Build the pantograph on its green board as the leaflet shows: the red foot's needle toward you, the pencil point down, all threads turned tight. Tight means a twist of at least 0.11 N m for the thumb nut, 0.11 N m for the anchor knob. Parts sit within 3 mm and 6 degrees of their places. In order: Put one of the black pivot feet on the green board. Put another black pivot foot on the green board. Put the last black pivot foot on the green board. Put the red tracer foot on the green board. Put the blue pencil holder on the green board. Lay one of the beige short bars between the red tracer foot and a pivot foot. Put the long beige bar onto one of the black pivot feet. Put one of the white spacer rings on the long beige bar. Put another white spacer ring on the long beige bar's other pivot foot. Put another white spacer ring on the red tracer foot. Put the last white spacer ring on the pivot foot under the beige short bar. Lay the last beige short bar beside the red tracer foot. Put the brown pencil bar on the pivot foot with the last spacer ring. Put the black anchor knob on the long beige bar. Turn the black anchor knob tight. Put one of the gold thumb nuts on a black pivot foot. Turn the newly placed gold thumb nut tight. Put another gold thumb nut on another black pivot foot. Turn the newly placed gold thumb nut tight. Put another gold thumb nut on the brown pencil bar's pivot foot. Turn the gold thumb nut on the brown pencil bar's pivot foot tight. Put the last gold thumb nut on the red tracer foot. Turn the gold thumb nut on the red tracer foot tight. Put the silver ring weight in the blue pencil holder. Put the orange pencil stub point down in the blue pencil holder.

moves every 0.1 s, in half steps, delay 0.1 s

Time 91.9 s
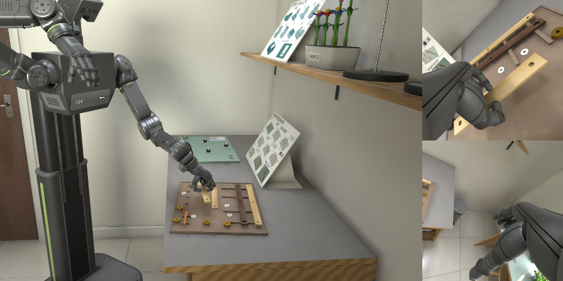C518 R419535476500600500587500451080t513490603i518589604m503590605r489590602l476588586e323498485 L503650553500600499402500480010t515476591i514444592m505463553r492465548l482465543e436606613

L572498657500478500500
L570498660501478498500
L562496662501478498500
L552496663501476498500
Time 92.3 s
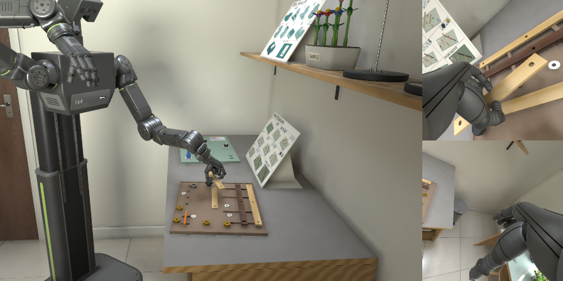C518 R419535476500600500587500451080t513490603i518589604m503590605r489590602l476588586e323498485 L513649577500600499405499469010t515476591i514444592m505463553r492464547l482465543e437608624

L541496666500476500500
L530496669500476500500
L520496670500476500500
L510498671501478498500
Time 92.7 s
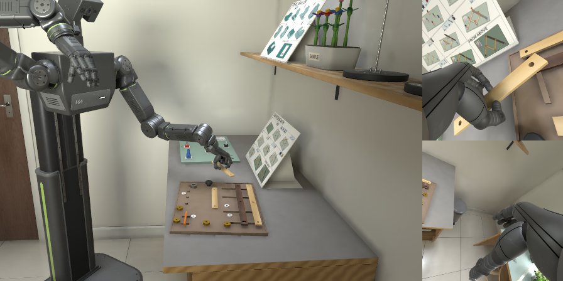C518 R419535476500600500587500451080t513490603i518589604m503590605r489590602l476588586e323498485 L521649606500600499410499455010t515476591i514444592m505463553r492464547l482465543e437609639

L501498670501478498500
L489498671501476498500
L479496669500476500500
L466496666500476500500
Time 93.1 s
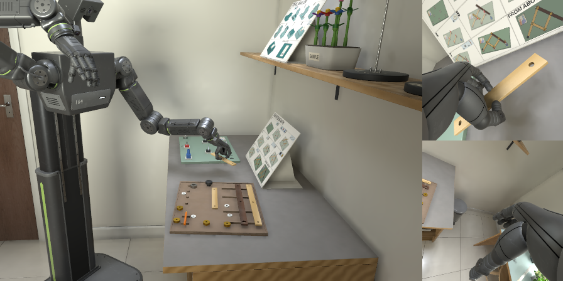C518 R419535476500600500587500451080t513490603i518589604m503590605r489590602l476588586e323498485 L522649637501600498418500443010t515476591i514444592m505463553r492464547l482465543e432609655

L458496664502476501500
L446496661502476501500
L438496659502476501500e440480578
L427498654500474500500e432478576
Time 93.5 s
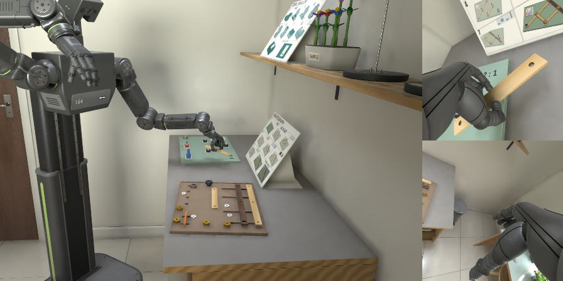C518 R419535476500600500587500451080t513490603i518589604m503590605r489590602l476588586e323498485 L515648666501600498427499432010t515476591i514444592m505463553r492464547l482465543e423607668

L416498648500474500500e424478564
L410498644500474500500e418480551
L405496639503476499500e417480541
L416512618502480501500
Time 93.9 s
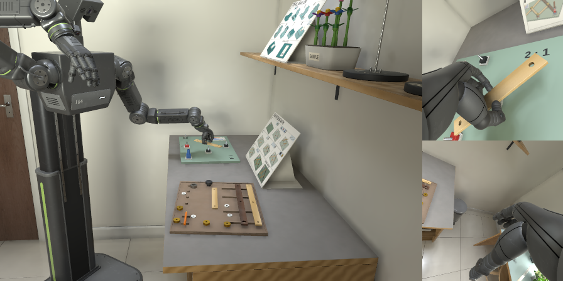C518 R419535476500600500587500451080t513490603i518589604m503590605r489590602l476588586e323498485 L499647696501600498440499420010t515476591i514444592m505463553r492464547l482465543e405602682

L438534584502484501500
L462542547
L481530521
hold
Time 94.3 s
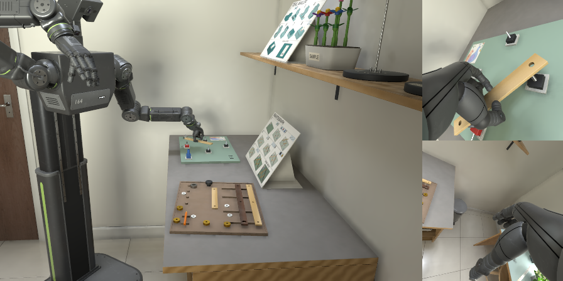C518 R419535476500600500587500451080t513490603i518589604m503590605r489590602l476588586e323498485 L489652710501600498447499415010t515476591i514444592m505463553r492464547l482465543e400602684

L497502501
hold
hold
hold
hold
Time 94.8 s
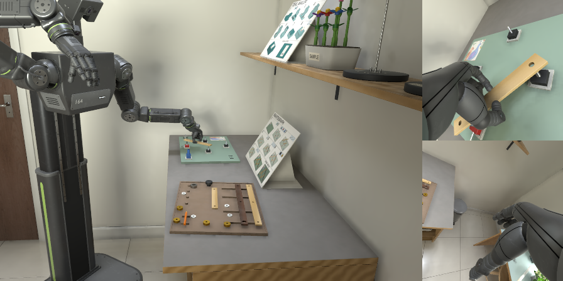C518 R419535476500600500587500451080t513490603i518589604m503590605r489590602l476588586e323498485 L488653710501600499447499415010t515476591i514444592m505463553r492464547l482465543e399602683

L498500499
hold
L498502499
L498506499
L498510499
L497512501
L497512501
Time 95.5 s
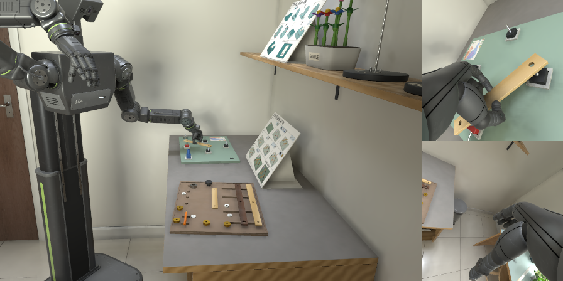C518 R419535476500600500587500451080t513490603i518589604m503590605r489590602l476588586e323498485 L488655710501600499447499415010t515476591i514444592m505463553r492464547l482465543e399602683

L497512501499502497500
L500512500
L498512499
L500512500500500500500
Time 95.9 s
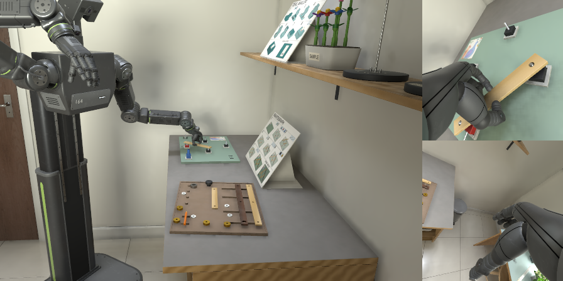C518 R419535476500600500587500451080t513490603i518589604m503590605r489590602l476588586e323498485 L488657710502600498446500416010t515476591i514444592m505463553r492464547l482465543e399603682

L497512501
L497512501
L497510501
hold
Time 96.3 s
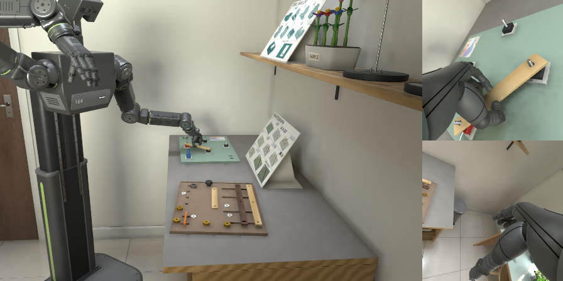C518 R419535476500600500587500451080t513490603i518589604m503590605r489590602l476588586e323498485 L488659710502600498446500416010t515476591i514444592m505463553r492464547l482465543e400603681

L499502502
hold
hold
Lt500492496
Lt500496498i501504498
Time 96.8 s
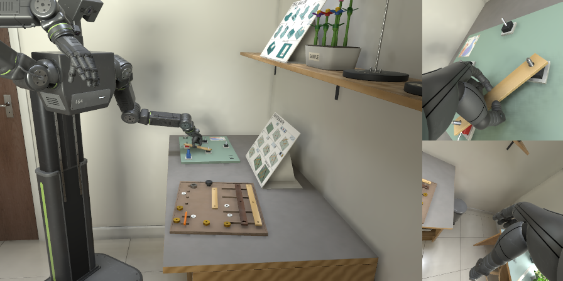C518 R419535476500600500587500451080t513490603i518589604m503590605r489590602l476588586e323498485 L488660710502600498446500416010t515476591i514444592m505463553r492464547l482465543e400604681

Lt500501500i500500501
Li500499500
Lt500502500i500498500
Lt500502500i500498499
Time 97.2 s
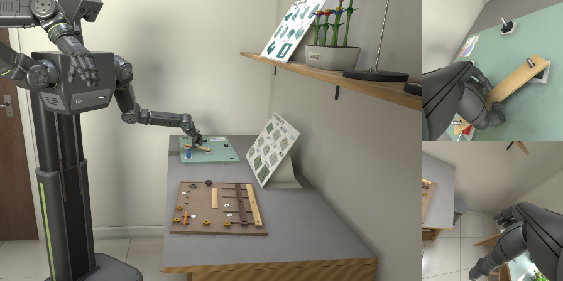C518 R419535476500600500587500451080t513490603i518589604m503590605r489590602l476588586e323498485 L488660710502600498446500416012t515478591i514443592m505463553r492464547l482465543e400604681

Lt499504500i499497500
Lm500500502r500500501l500500501
Lm500500505l501502502
Li500499500r500502505l501503503
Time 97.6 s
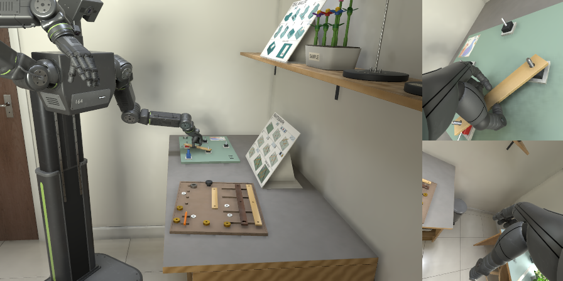C518 R419535476500600500587500451080t513490603i518589604m503590605r489590602l476588586e323498485 L488660710502600498446500416018t514481591i514440592m505463555r492464548l482465544e400603681

Lm500500505r500501503l500501503
L498480499m500500504l500500503
L498452499m500501504r500500502l500500502
L497426501l501501502
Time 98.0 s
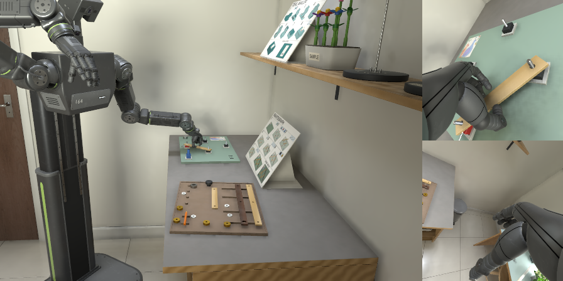C518 R419535476500600500587500451080t513490603i518589604m503590605r489590602l476588586e323498485 L488658710502600498446500416018t514482591i514439592m505463560r492465551l482467547e400603681

L497412501l501501502e493478528
L497426501r500500502
L498456499
L500484500r500500502l500499501
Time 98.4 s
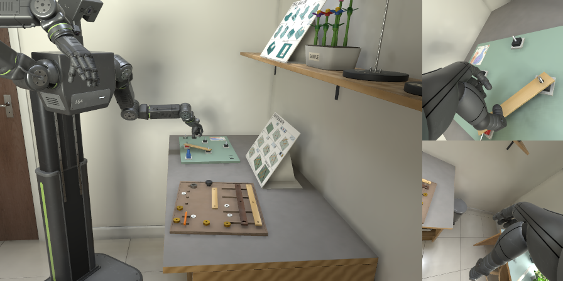C518 R419535476500600500587500451080t513490603i518589604m503590605r489590602l476588586e323498485 L488645710502600498446500416018t514482591i514439592m505464562r492466554l482468549e398600685

hold
hold
hold
B505501495
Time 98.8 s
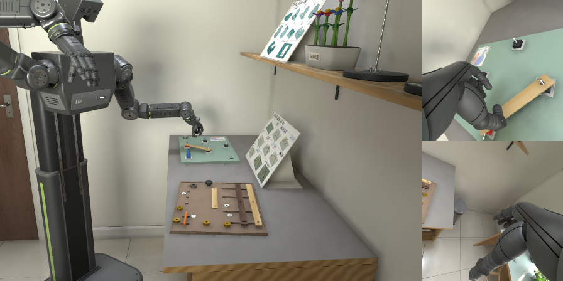C518 R419535476500600500587500451080t513490603i518589604m503590605r489590602l476588586e323498485 L488644710502600498446500416018t514482591i514439592m505464562r492466555l482467550e398600686

B516502481
B530504464
B541505452
B545505448
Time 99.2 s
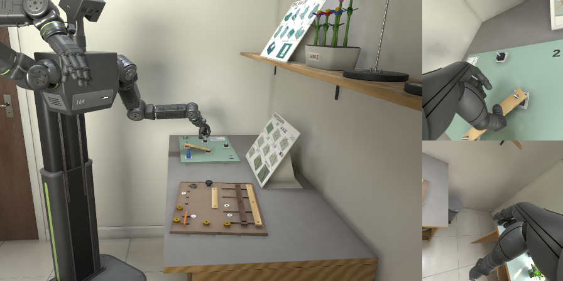C518 R416534470501600499583499444080t513490603i518589604m503590605r489590602l476588586e323498485 L502643698502600498440500420018t514482591i514439592m505464562r492466555l482467550e409600681

B542505451
B533504461
B519502477
hold
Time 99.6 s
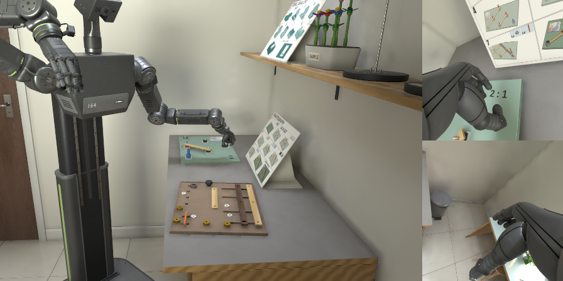C518 R417535453500600500575501434080t513490603i518589604m503590605r489590602l476588586e323498484 L533644668501600498430499429018t514482591i514439592m505464562r492466555l482467550e438600664

hold
hold
hold
hold
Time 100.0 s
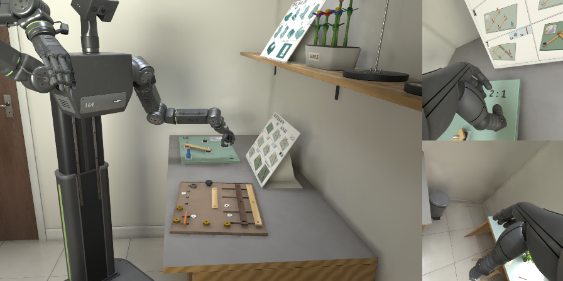C518 R414534455500600500575499434080t513490603i518589604m503590605r489590602l476588586e323498484 L530644670502600498430500429018t514482591i514439592m505464562r492466555l482467550e438600664

hold
hold
hold
hold
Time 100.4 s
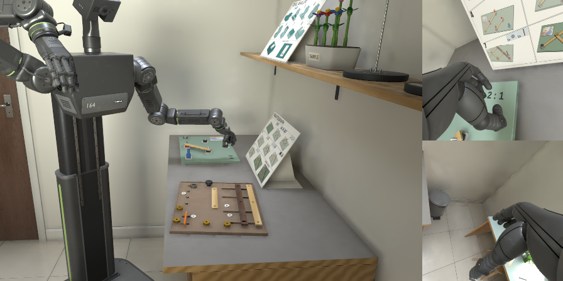C518 R415535454500600500575500434080t513490603i518589604m503590605r489590602l476588586e323498484 L531644669501600498430500429018t514482591i514439592m505464562r492466555l482467550e438600664

hold
hold
hold
Lt500501501i500499502m500500501
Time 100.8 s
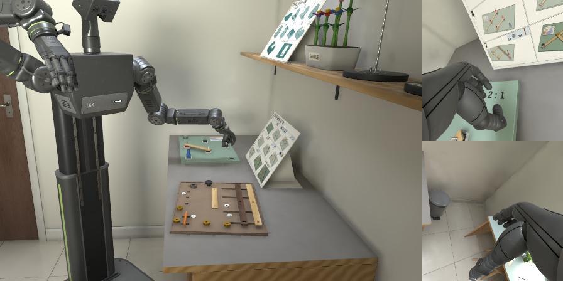C518 R415535455500600500575500434080t513490603i518589604m503590605r489590602l476588586e323498484 L531644669502600498430500429018t514482591i514439592m505464562r492466555l482467550e438600664

Lt501505507i500493508m499499510
Lt500515513i501483513m499488529
Lt500523512i503476510m499463540
Lt499523505i506481504m501451531
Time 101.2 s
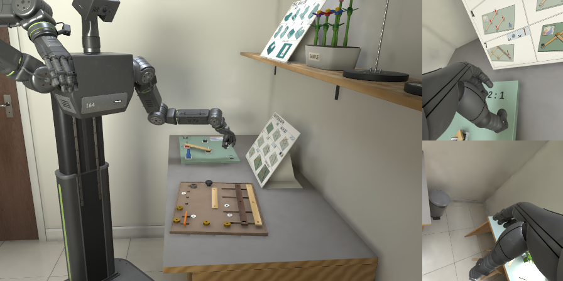C518 R415535455500600500575500434080t513490603i518589604m503590605r489590602l476588586e323498484 L531644669502600498430500429036t514491601i514426604m504459583r492466555l482467550e438600664

Lt499514500i504493500m501460514
Lt499506498i503497499m501478501
hold
hold
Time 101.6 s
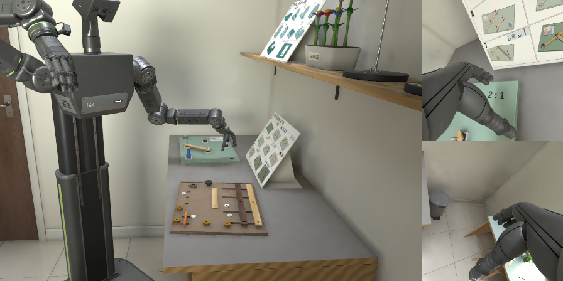C518 R415535454500600500575500434080t513490603i518589604m503590605r489590602l476588586e323498484 L531644669502600498430500429081t513510603i519412604m505412605r492466555l482467550e438600664

Lt500501500
hold
hold
hold
L518500466500508500500t500491501i500509501m500505500
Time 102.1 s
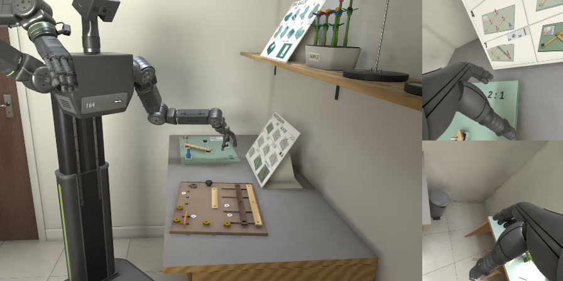C518 R415535454500600500575500434080t513490603i518589604m503590605r489590602l476588586e323498484 L531644669502600498430500429081t513511603i520411604m505411605r492466555l482467550e438600664

L539504430500516500500t500488501i500514501m500511500
L560506391500524500500t500488501i500514501m500512500
L568506370500530500500t500488500i500512500m500512500
L569506357500532500500t500488500i500512500m500512500e579506454
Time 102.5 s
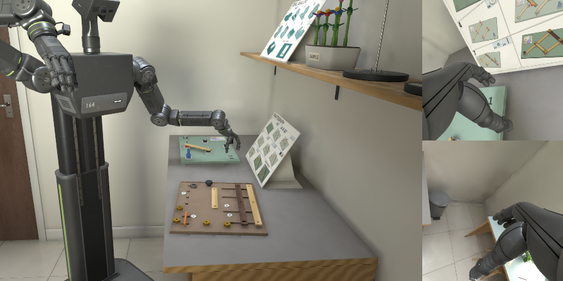C518 R415535455500600500575500434080t513490603i518589604m503590605r489590602l476588586e323498484 L537645659501600498425500434065t513500604i519424605m505420605r492466555l482467550e444601661

L565504352500534500500t500488500i500510500m500512500
L555504349500534500500t500496500i500505500m500507500
L547504347500532500500t500497500i500503500m500505500
L536506342500532500500t500497500m500503500
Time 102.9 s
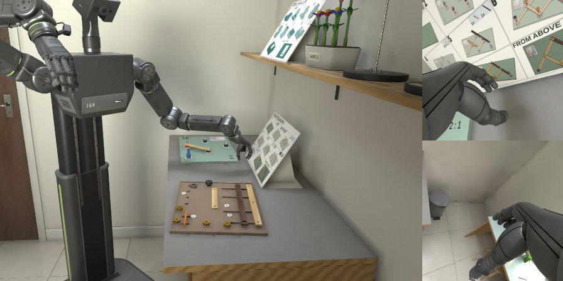C518 R415535454500600500575500434080t513490603i518589604m503590605r489590602l476588586e323498484 L549646633500600499413499451040t513487605i519436605m505434605r492466555l482467550e458602652

L527506337498532499500t499500500i501500500m501500500
L517504335498532499500t500496499i500503499m500502499
L506504334498532499500t500498500i500501500m500501500
L495504336500532500500t500495500i500503500m500503500
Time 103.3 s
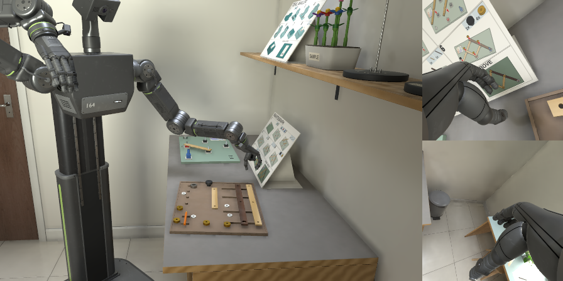C518 R415535454500600500575500434080t513490603i518589604m503590605r489590602l476588586e323498484 L555648605500600499405499468036t513486604i520437605m506436605r492466555l482467550e468604637

L488506337498532499500t501489498i500505499m500505499r500500498l500500498
L480506339498530499500t500501500i500499500m500500501r500500501l500501500
L474506345498528499500m500498500r500500501l500500501
L474510368500524500500m500497501l500500501
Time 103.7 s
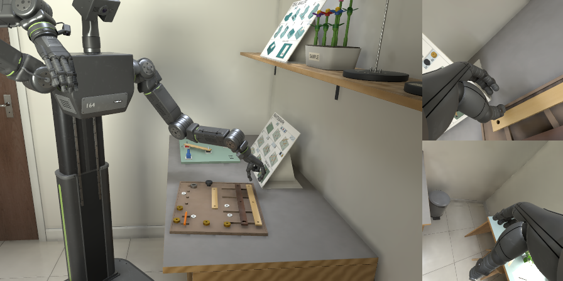C518 R415535454500600500575500434080t513490603i518589604m503590605r489590602l476588586e323498484 L555649576500600500401500487024t513478604i520441605m505440605r492466554l482467549e472605621

L479514402500520500500m500499500
L487512443
hold
hold
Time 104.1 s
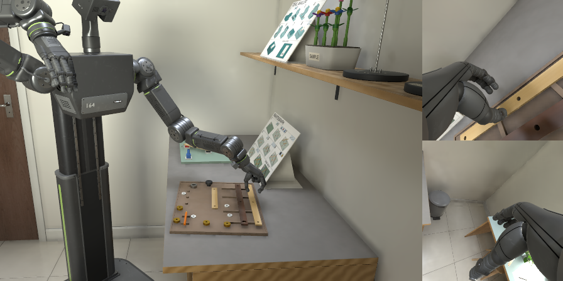C518 R415535454500600500575500434080t513490603i518589604m503590605r489590602l476588586e323498484 L551651556500600501400500499034t513484604i520438605m505437605r492466556l482467550e473604609

L498500503498500499500
hold
hold
L498524503
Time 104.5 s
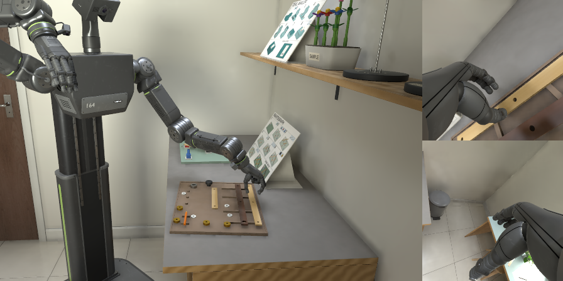C518 R415535454500600500575500434080t513490603i518589604m503590605r489590602l476588586e323498484 L551651555500600500400500500034t513484604i520438605m505437605r492466556l482467550e473605608

L497548505
L497554505
L498544503
L499524502
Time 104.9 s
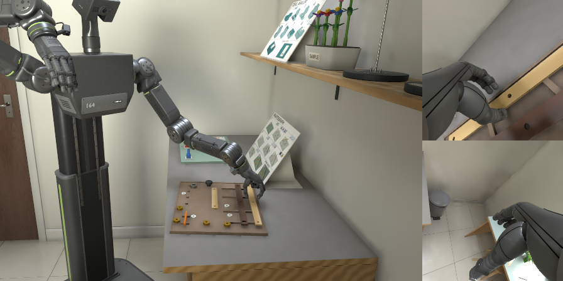C518 R415535454500600500575500434080t513490603i518589604m503590605r489590602l476588586e323498484 L551659556500600500400500500034t513484604i520438605m505437605r492466556l482467550e472605607

L499510502
hold
hold
Lt500497500i500502500m500503500
Lt500495500i500505500m500505500
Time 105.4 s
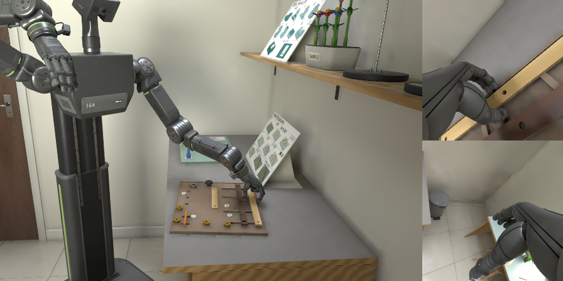C518 R415535454500600500575500434080t513490603i518589604m503590605r489590602l476588586e323498484 L551661556500600500400500500034t513484604i520438605m505437605r492466556l482467550e472605607

Lt500495500m500505500
Lt500495500i500505500m500505500
Lt500496500i500505500m500505500
Lt500496500i500505500m500505500
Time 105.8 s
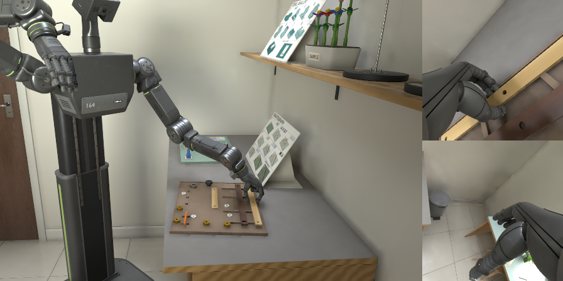C518 R415535454500600500575500434080t513490603i518589604m503590605r489590602l476588586e323498484 L551661556500600500400500500023t513479604i520443605m505443605r492466556l482467550e472605607

Lt500498500i500501500m500501500
Lt501492498i500502499m500503498r500500499l500500499
Lt501486496i499505498m500505497r500500497l501500498
Lt501484495i499506498m499506497
L499496502i499508498m499508498l501500498
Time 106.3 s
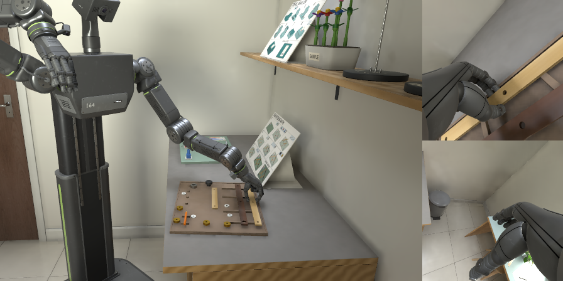C518 R415535454500600500575500434080t513490603i518589604m503590605r489590602l476588586e323498484 L551661556500600500400500500020t513477604i520445605m506445605r492466555l482467549e472605607

L499482502r500500498l501500498
L499466502m500508497r500500498e507496511
L499450502r500500498l500500498
L498444503
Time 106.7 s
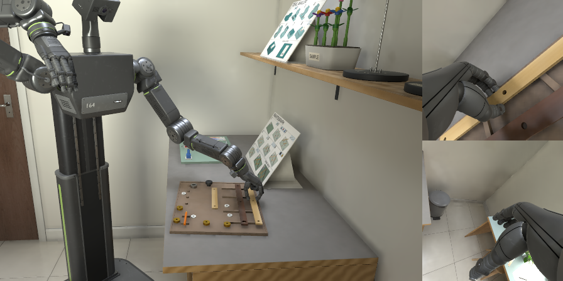C518 R415535454500600500575500434080t513490603i518589604m503590605r489590602l476588586e323498484 L551659556500600500400500500019t513477604i520445605m505445606r492466552l483467547e472605607

L498458503r500500498l500500498
L499478502
hold
Lr499499498l500499499
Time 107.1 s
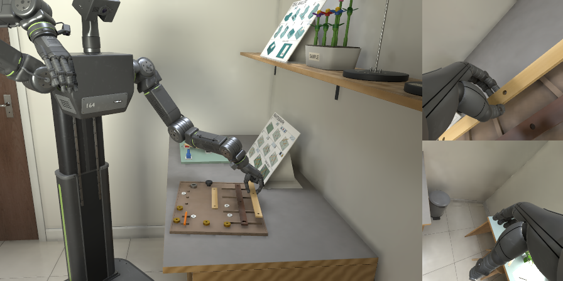C518 R415535454500600500575500434080t513490603i518589604m503590605r489590602l476588586e323498484 L550651556500600500400500500019t513477604i520445605m505445605r492466550l483467545e473605609

hold
L498498508
L494490534500496500500
L490484568500492500500r500499499l500499499
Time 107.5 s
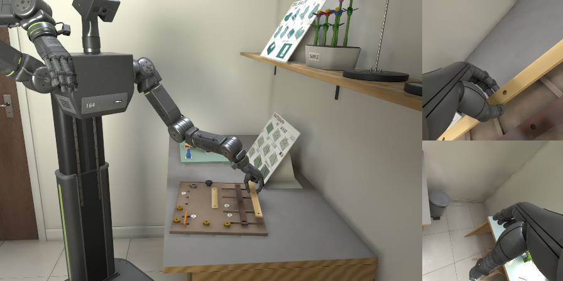C518 R415535454500600500575500434080t513490603i518589604m503590605r489590602l476588586e323498484 L550651556500600500400500500019t513477604i520445605m505445605r491465548l482466544e473605610

L484486609500486500500
L479490641498482499500
L476494658500478500500
L476494662500478500500
